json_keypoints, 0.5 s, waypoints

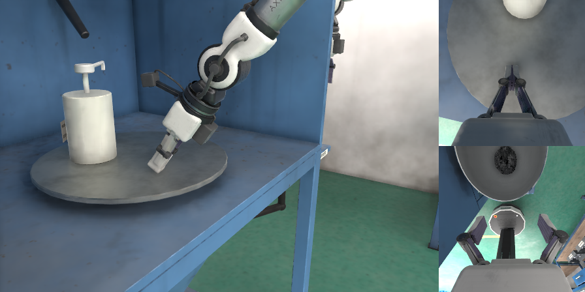R 657 -97 91, 0 0 -100, 0 -100 0, 96. L 755 480 18, 56 13 -82, 22 -98 0, 0. Camera 316 946 260, 52 -79 -32, -83 -55 0
{"right": {"points": [656.8, -96.7, 210.8, 656.8, -38.9, 90.7, 656.7, -154.9, 90.9]}, "left": {"points": [687.3, 464.8, 116.1, 757.2, 470.4, 18.3, 752.9, 489.9, 18.3]}}

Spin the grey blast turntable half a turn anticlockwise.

{"right": {"points": [662.0, -98.0, 208.3, 661.7, -40.2, 88.2, 661.6, -156.2, 88.4]}, "left": {"points": [768.8, 317.3, 134.5, 835.8, 310.8, 34.7, 834.7, 330.8, 34.7]}}
